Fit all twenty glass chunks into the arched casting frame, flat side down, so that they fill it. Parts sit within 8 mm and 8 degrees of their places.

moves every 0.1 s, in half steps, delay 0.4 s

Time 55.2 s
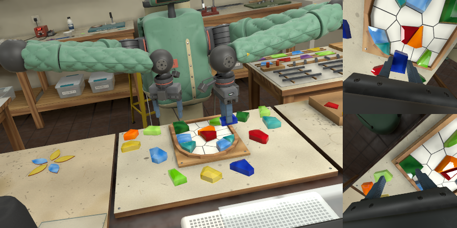C526 R483631511501600500594499466081e359554513 L536629490500600499481501598038e651558538

R495510503
R502506502500500500500 L502498502
hold
hold
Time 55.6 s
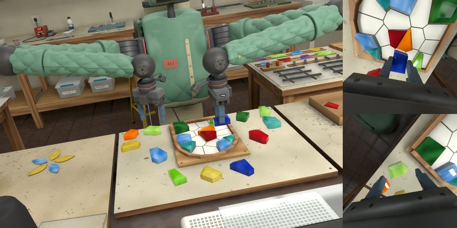C526 R469634511500600500588499452081e346558523 L533632494501600500485501599038e650559536

hold
hold
hold
R504498503 L504496503
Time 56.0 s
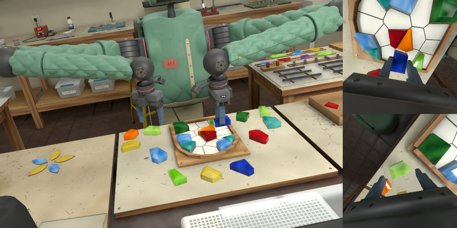C526 R469635511500600500587500452081e345560523 L533633494500600500485500599038e650559536

R505498503 L505496503
hold
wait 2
R502506502 L500508502
R502518502 L500518502502502502500
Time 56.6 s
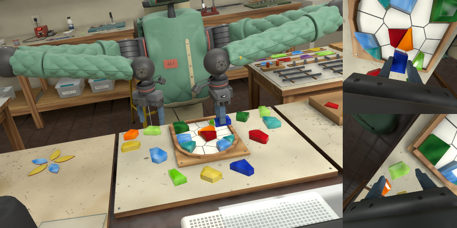C526 R469636511500600500588500452081e346560523 L533633494500600500485500599038e650559537

R500526502 L502524502
R502526502e504512491 L502524500
R502520500e506508491 L500522502
R502512502 L500516502
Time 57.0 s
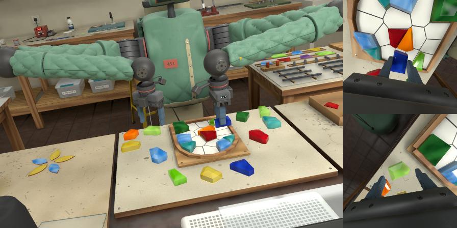C526 R469637511500600500588500452081e346560523 L533634494500600500485500599038e650560536

R500508502 L502510502
R502504502500500500460 L502504502498500500510
R502502502500500500460 L502502502
R502500502500500500460
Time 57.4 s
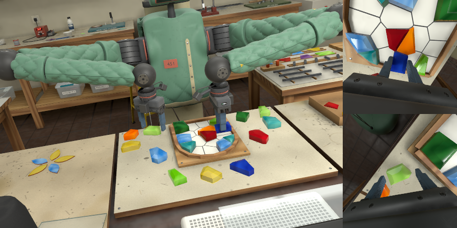C526 R469642511500600500588500452081e346562521 L533640494499600500486500599038e650563535

R502500502500500500490
R502500502500500500490
R502500502500500500490
hold
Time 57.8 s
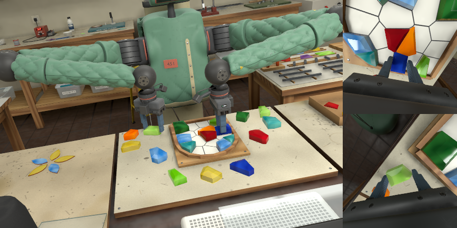C526 R469644511500600500588500452064e346563521 L533641494500600500486500599047e650564535

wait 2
R500478502 L502476502
R502456502500502500500 L504456503502500500500e497480504
R510444502500510502500 L514452511
R522446502500520502500 L528464522500504500533
R536456501500528500500e535468478 L548480536500506500500
R545464499500534500500 L562488545500506500500
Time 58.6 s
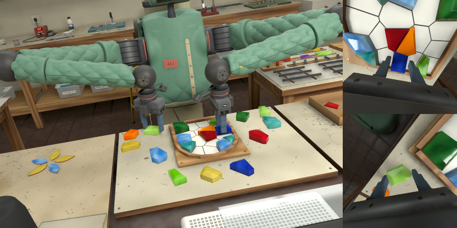C526 R469642511500600500588500452064e346563521 L533640494500600500486500599048e650564535

R553476500500534500500 L571490551500506500500
R557486501500536500500 L577492556500506500500e562512576
R555494501500534500500 L577494556500506500500e558512579
R553496500500534500500 L577496556500508498500e561518583
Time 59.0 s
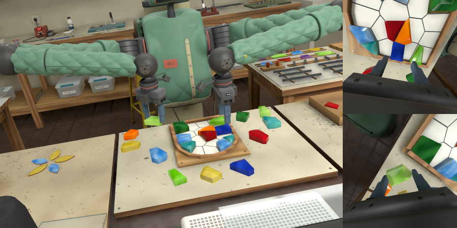C526 R473632511500600500580500440064e350556520 L539632498500600500488500599073e656560542

R555496499500536500500 L576500558500508498500e558526587
R555498499498536500500 L577502556502506500500e554532590
R555500501498534498500 L568504550502506500500e548530585
R553500500500534498500 L557506544500506500500e536522574
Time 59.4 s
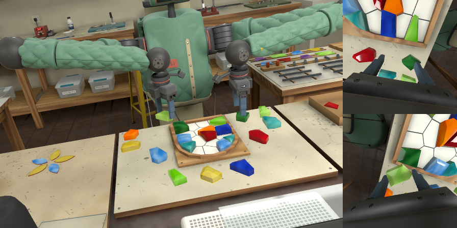C526 R485629511499600500562501422064e362550512 L555631509499600500493500600081e670562559

R545502499500532500500 L540506532500504498500e524520552
R539502500500532500500 L526508522500504498500e514516531
R529504500500526500500 L512512511
R518504500500516500500 L502510502
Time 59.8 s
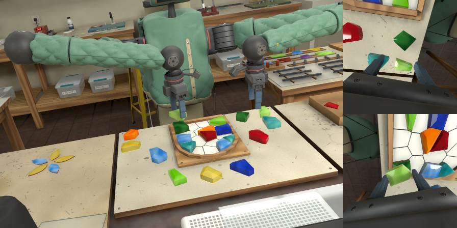C526 R497629510500600500539500408064e375546505 L571632521499600501498499600081e682568580

R508508502498508498500 L498506502
R500510502
L498496502
R498498502500500500500
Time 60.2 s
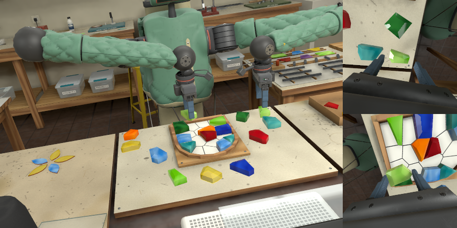C526 R506630510499600501517501401064e385544501 L578635525500600500501500600081e686571589

hold
hold
hold
hold
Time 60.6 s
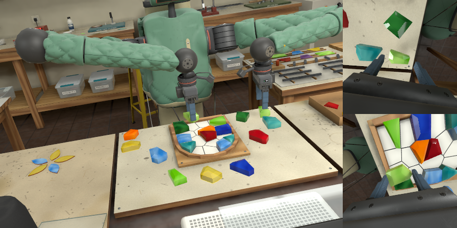C526 R507633510500600500513500401064e386545500 L578636525500600501501499600081e686572589

R496498501 L494496501
R493498503
hold
R498496502 L498498502
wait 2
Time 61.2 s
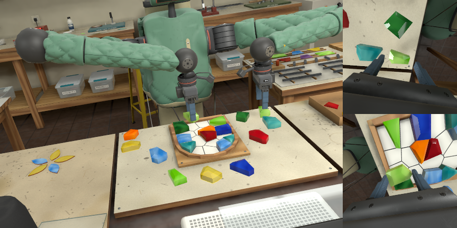C526 R507633510500600500513500401064e386545500 L578636525500600501501499600081e686571588

R500504502 L498504502
R500512502e511506494 L497514504
R500520502500502500500 L499522504498500500500
R500524502 L500526502
R498524502 L498522502
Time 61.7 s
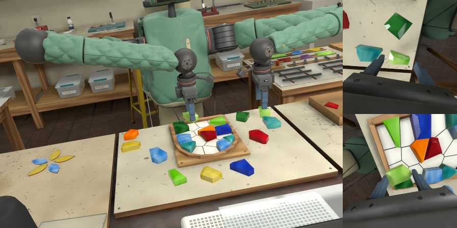C526 R507633510500600500513500401064e385545500 L578636525500600501501499600081e686571588

R495518503 L496516501
R495510503 L498510502
R497506504500500500510 L500504502500500500460
R498502502 L500502502500500500460
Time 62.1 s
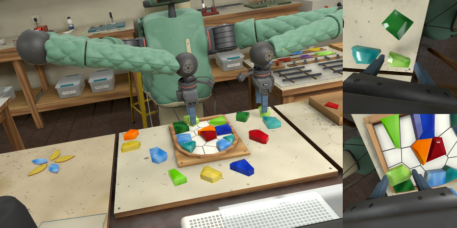C526 R507637510500600500512500401064e387547499 L578641525500600500501500600081e686574588

R498502502 L498500502500500500460
L498500502500500500490
L498500502500500500490
L498500502500500500490
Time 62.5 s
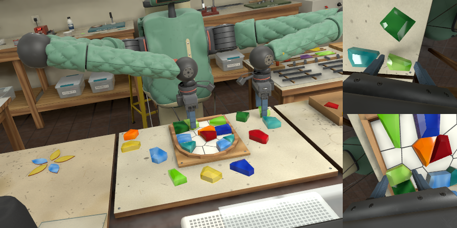C526 R507641510500600500512500401070e387549498 L578643525500600500501500600081e686575588

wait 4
R500474502 L498478502
R500454500 L496456501500502498500
R507454487500510500500e503482505 L490444500500512498500e494474487
R512466470500522500503e514484501 L480446496500522500500e488472477
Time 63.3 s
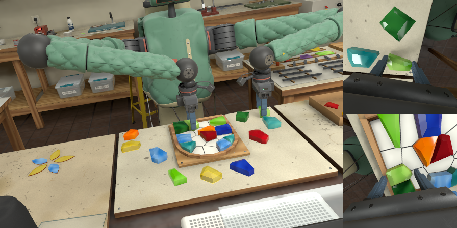C526 R507641510500600500512500401074e387549498 L578644525500600500501500600063e686575587

R525478448500530500500e526492493 L472454488500532500500e487476465
R534486429500534500500e536500485 L464464485500536500500e479480453
R541492418500536500500e544504482 L457476481500538500500e476482444
R542492410500538500500e549504481 L453486482500540500500e471486439
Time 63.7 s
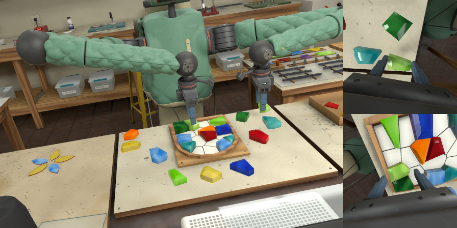C526 R508635509500600500510500400074e387546499 L577637525500600500505500600063e686572587

R542492412498536500500 L453492482500538500500e471490441
R544492411498536500500 L453492482500538500500e469492441
R546494409498538500500 L451492482498540500500e467496440
R545498409498538500500 L451494482498540500500e465494442
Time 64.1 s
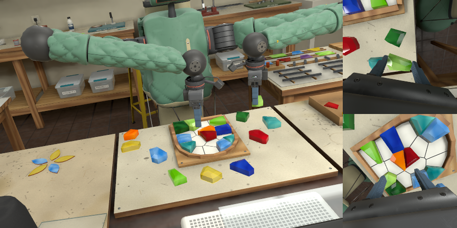C526 R515631494500600501485501401077e393544498 L570629522500600500530500595063e681567578

R544498411498536500500 L453496480500538500500e464496444
R542500410498536498500 L455496481500538500500e467498449
R542502412498536500500 L454498483500538502500e465504450
R544504413498536500500 L451498482500538502500e465502450
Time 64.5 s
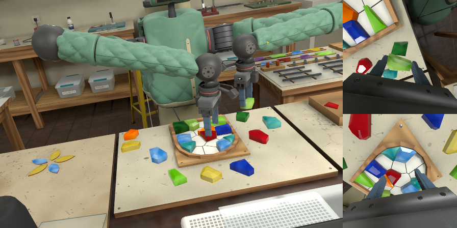C526 R525631474499600501458501409077e404544494 L560629518501600500557500582063e675564566

R540504420498536500500 L451498482500538500500
R532504431498534500500 L453498482498540500500
R524504450498526500500 L451500482498540500500
R516506469498524500500 L453502482500538500500
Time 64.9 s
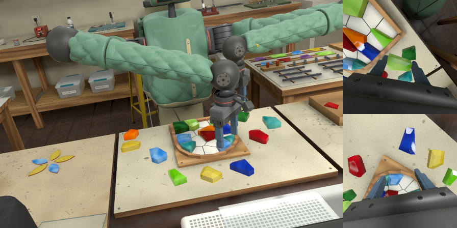C526 R534631455500600501435501424077e417546490 L550629513500600500578500563063e667562556

R507502485498542500500 L456502485500536500500e463508458
R500498498498566500500 L462502486500534502500e470506468
R498494502498588500500 L473502491500528502500
R499496504500602500500 L482504497500520500500
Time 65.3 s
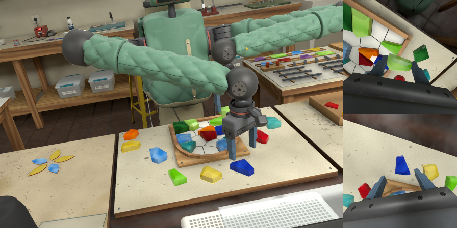C526 R542633439500600501419500442077e428549488 L540629509500600500593500537063e659562545

R500498502500606500500e526482505 L490506498498510500500
R498496502500606500500 L496510499
R498496502498604500500 L498506502500500500500
R498496502500606500500
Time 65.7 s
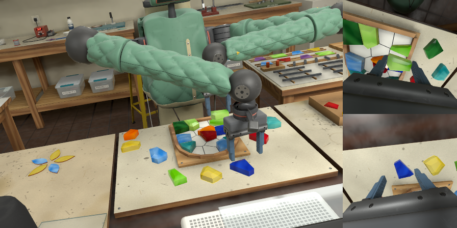C526 R543634437500600500401500484077e431546488 L533631505500600500599500513063e653562538

R498496502500598500500e531480508
R498498502500584500500
R498504502500558500500
R498508502500528500500
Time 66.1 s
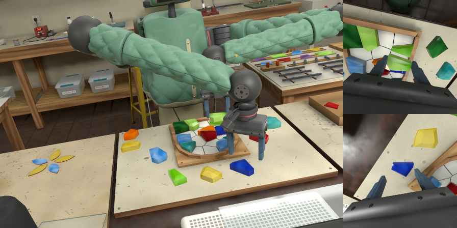C526 R543634437500600500419500558077e434539491 L532633505500600500600500508063e652564537

R498506502500510500500
hold
hold
hold
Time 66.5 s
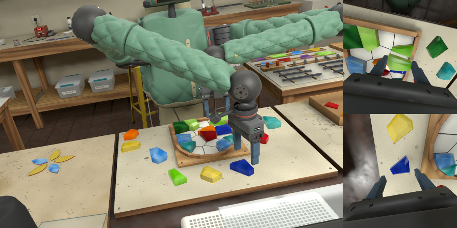C526 R543634437500600500467500594077e438533493 L532633505500600500600500508063e652564537

hold
R497508504 L500506502
R497520504 L500516502
R498526502 L500524502
R498524502 L498524502
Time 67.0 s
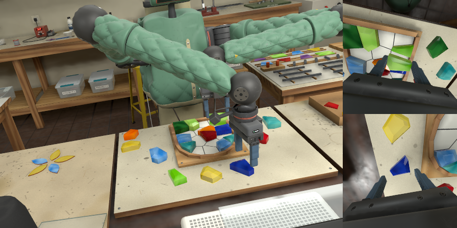C526 R543635437500600500471500596077e438533493 L531633505500600500600500508063e652564537

R498520502 L498522502500498500500
R498514502 L498518502
R500508502 L498510502
R499504504500502500460 L498504502500500500510
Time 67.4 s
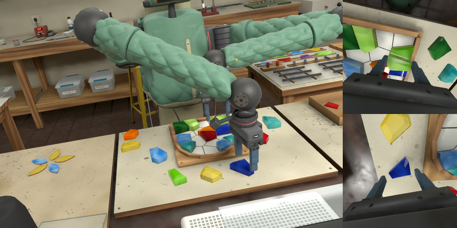C526 R543640437500600500471500596077e439535493 L532637505500600500600500508063e652566536

R497500504498502500460 L498500502
R498498502498500500460 L498500502
R498498502500500500460
R498498502500500500490
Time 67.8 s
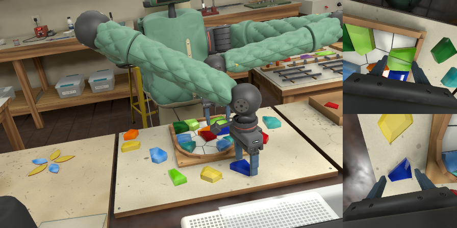C526 R543644437500600500471500596077e439537492 L532641505500600500600500509063e652569536

R498498502500500500490
R498498502500500500490
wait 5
R498476502 L500474502e498488502
R495454503502498500500 L502452500
R485442513502490500500 L513444496498510500500
R472446527500480500500 L529450489500520498500
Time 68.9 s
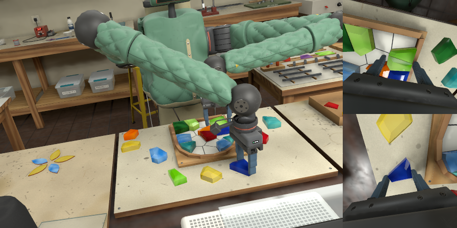C526 R543644437500600499472500596060e439537492 L532641505500600500600500509073e652569536

R455452540500470500500 L553456480500528498500
R441462552500466500500 L571462473500532500500
R433474560500464500500 L582470469500532500500e548510554
R428484565502464500500 L586474466500532500500e548510556
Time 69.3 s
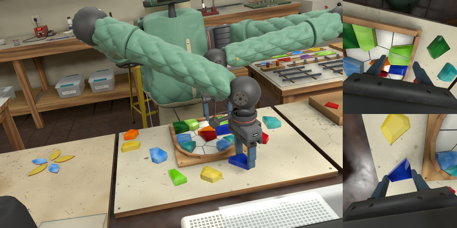C526 R542637438500600500469499595060e437534493 L533634504500600500600500506073e653565538

R424492566502464500500 L591476465500534500500e542516553
R424498566502464500500 L591474465500534498500e541514551
R431502562500466500500 L582474467498534498500e532510543
R439504553500468500500 L571476473498532500500
